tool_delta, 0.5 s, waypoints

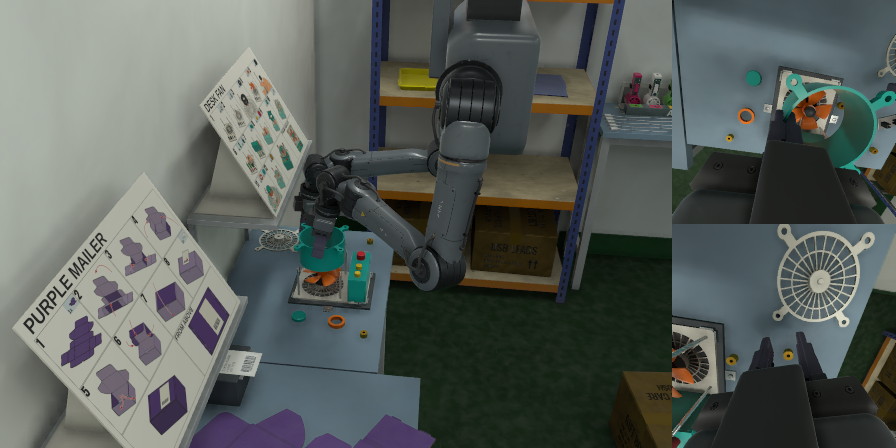R -94 1076 1762, -16 99 -3, -20 -1 98, 35. L -50 977 1505, -20 98 3, 14 0 99, 4. Base. Camera 1134, 0 51 86, 100 0 0

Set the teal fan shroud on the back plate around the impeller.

R564563519503505496500 L492502532499500500499 B500500500
